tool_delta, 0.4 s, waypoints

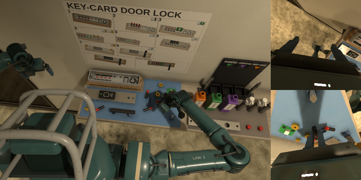R 131 987 408, -31 91 27, -65 0 -76, 13. L -480 873 515, -1 100 9, 99 0 14, 110. Base. Camera 1034, 0 90 44, 100 0 0

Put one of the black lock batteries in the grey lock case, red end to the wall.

R357537530518499538494 L500500500 B500500500
